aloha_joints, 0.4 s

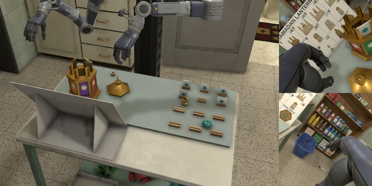R joints 96 32 -44 113 66 -79 -29, 421 -431 1004, 42 5 -90, 90 9 43, 96, tips 15 -12 123, 21 106 124, 4 106 125, -13 107 122, -28 104 102. L joints 43 102 -85 106 72 -63 52, 515 93 1051, 6 -3 -100, -95 31 -7, 18, tips 15 -30 124, 23 -63 125, 6 -63 125, -10 -40 66, -21 -39 59. Torso joints 569. Base. Camera 1598 583 1813, -73 -27 -63, -35 94 1
[0.758, 1.778, -1.490, 1.851, 1.255, -1.098, 0.913, 0.19, 0.015, -0.030, 0.124, 0.023, -0.063, 0.125, 0.006, -0.063, 0.125, -0.010, -0.040, 0.066, -0.021, -0.039, 0.059, 1.668, 0.558, -0.774, 1.966, 1.149, -1.385, -0.504, 1.00, 0.015, -0.012, 0.123, 0.021, 0.106, 0.124, 0.004, 0.106, 0.125, -0.013, 0.107, 0.122, -0.028, 0.104, 0.102, 0.569, 0.000, 0.000, 0.000]

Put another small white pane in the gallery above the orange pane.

[1.077, 1.660, -1.448, 1.960, 1.253, -1.101, 0.749, 0.19, 0.015, -0.030, 0.124, 0.024, -0.063, 0.125, 0.006, -0.063, 0.125, -0.010, -0.040, 0.066, -0.021, -0.039, 0.059, 1.668, 0.558, -0.774, 1.966, 1.148, -1.385, -0.504, 1.00, 0.015, -0.012, 0.123, 0.021, 0.106, 0.124, 0.004, 0.106, 0.125, -0.013, 0.107, 0.122, -0.028, 0.104, 0.102, 0.570, 0.000, 0.000, 0.000]
